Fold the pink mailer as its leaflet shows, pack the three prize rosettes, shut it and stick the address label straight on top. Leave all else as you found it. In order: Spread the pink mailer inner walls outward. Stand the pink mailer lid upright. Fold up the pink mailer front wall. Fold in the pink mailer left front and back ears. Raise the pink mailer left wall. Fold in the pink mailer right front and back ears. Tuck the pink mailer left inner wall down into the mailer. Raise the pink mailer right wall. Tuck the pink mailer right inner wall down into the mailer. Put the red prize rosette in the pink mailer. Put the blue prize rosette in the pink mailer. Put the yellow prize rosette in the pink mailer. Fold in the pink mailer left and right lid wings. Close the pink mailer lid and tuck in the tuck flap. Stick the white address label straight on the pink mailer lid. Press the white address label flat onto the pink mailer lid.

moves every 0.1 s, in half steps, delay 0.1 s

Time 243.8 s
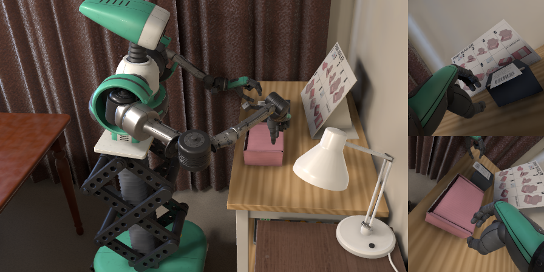C531 R554716600501600500520500598028t515525624i524569625m506569625r490540566l479539559e486676525 L547729710572569489431572501030t515476624i524430625m506430625r490460566l479461560e430670749

L494500477497514465500e560482509
L485496469495520469500e558484505
L479494464492524471500e557486504
L474494460490526475500e554492500
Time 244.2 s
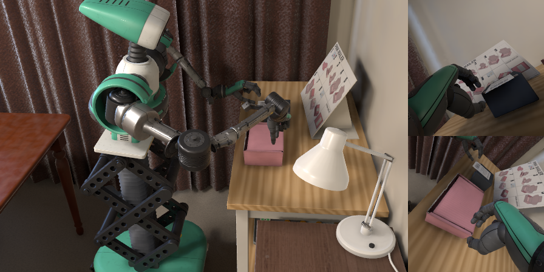C531 R554716600501600500520500598028t515525624i524569625m506569625r490540566l479539559e486676525 L545728705584551479449586505030t515476624i524430625m506430625r490460566l479461560e441668750

L475496459491526477500e555496498
L492502461492524481500
L513508466494520485500
L533510477496512491500
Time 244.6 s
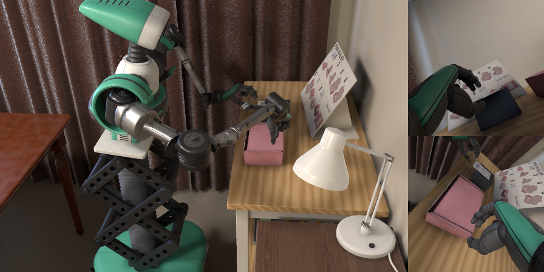C531 R553716600501600500520500598028t515525624i524569625m506569625r490540566l479539559e486676525 L542727696585536462464593506030t515476624i524430625m506430625r490460566l479461560e452667750

L541510485e550512487
L537506493e526512491
L527502496
hold
